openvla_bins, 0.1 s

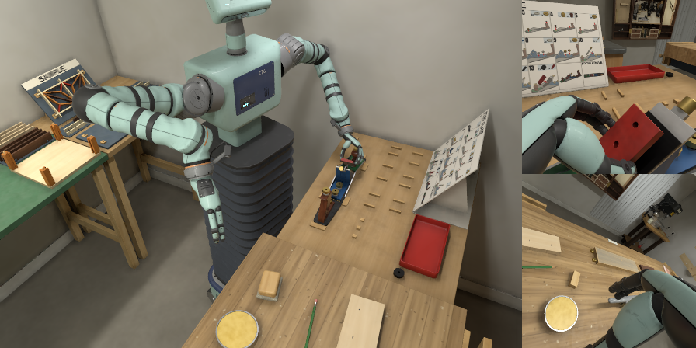R -105 113 914, 5 77 63, 28 60 -75, 81, tips 13 -10 103, 18 89 104, 3 90 105. L 360 -54 1611, -31 95 -4, -89 -28 37, 43, tips 14 -11 105, 20 -67 105, 5 -67 105. Base. Camera 1081, -5 -77 -63

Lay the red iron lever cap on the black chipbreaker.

128 128 128 128 128 128 255 128 128 128 128 128 128 128 128 128 128 131 125 122 133 128 89 127 128 128 128 128 128 128 128 128 128 128 128
